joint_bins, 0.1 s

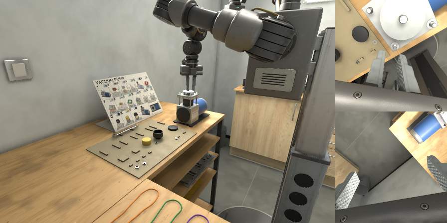R joints 170 37 -125 119 -83 60 -172, 338 -303 532, 0 1 -100, 53 85 1, 110. L joints 110 0 -106 105 -70 15 -33, 440 -1 223, 0 0 -100, -75 -66 0, 20. Torso joints 821. Base. Camera -8 886 444, 53 -78 -34, -83 -56 0

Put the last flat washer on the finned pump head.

128 128 128 128 128 128 128 255 129 132 126 133 130 127 165 47 128 128 128 128
